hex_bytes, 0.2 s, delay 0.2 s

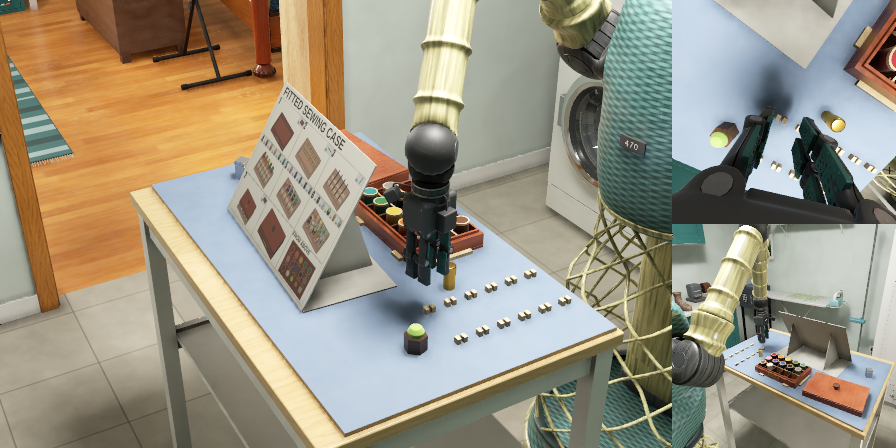R 136 929 1405, -1 100 1, 75 0 67, 34. Base. Camera 1032, -1 51 86, 100 3 0

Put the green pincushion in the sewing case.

6F966180380B81B79EB19800800800
